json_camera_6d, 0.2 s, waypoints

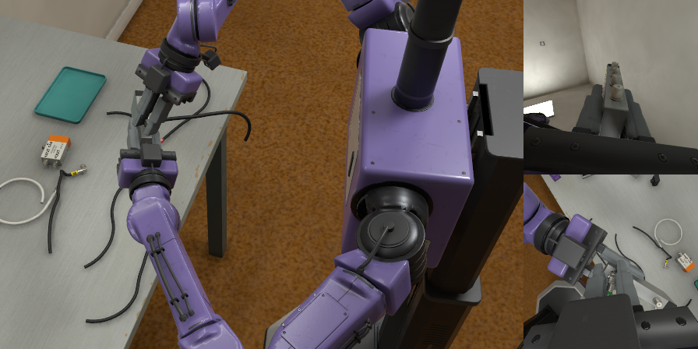R -197 -88 1206, -46 77 44, -77 -59 24, 17. L -215 -83 1264, -20 -76 61, -94 -3 -35, 24. Camera 2049, 4 -63 -78
{"right": {"position": [-0.197, -0.088, 1.206], "rotation": [-0.441, 0.227, -0.868, -0.770, -0.592, 0.237], "gripper": 0.017}, "left": {"position": [-0.215, -0.083, 1.264], "rotation": [-0.288, 0.644, 0.709, -0.937, -0.034, -0.349], "gripper": 0.024}}

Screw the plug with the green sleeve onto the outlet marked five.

{"right": {"position": [-0.196, -0.086, 1.206], "rotation": [0.020, 0.455, -0.890, -0.954, -0.258, -0.153], "gripper": 0.017}, "left": {"position": [-0.215, -0.082, 1.262], "rotation": [-0.289, 0.640, 0.712, -0.936, -0.034, -0.349], "gripper": 0.000}}
